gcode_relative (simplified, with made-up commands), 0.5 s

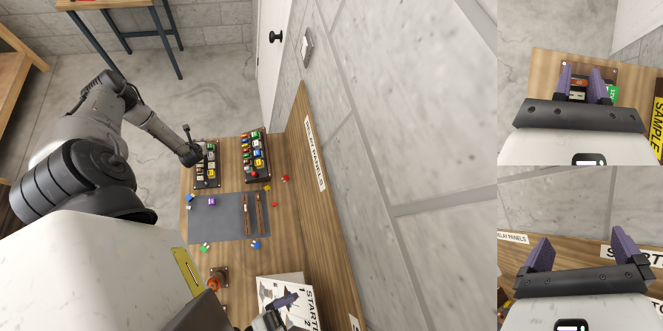R 196 -155 392, 92 -11 38, -19 -97 16, 94. L 237 549 65, 34 63 -70, 88 -48 0, 28. Base. Head 56 69. Camera 191 47 906, 20 30 -93, 83 -56 0

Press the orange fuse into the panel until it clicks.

T2 G91 G1 X-0.3 Y-0.3 Z11.9 A0.0 B0.0 C0.0 S22.0
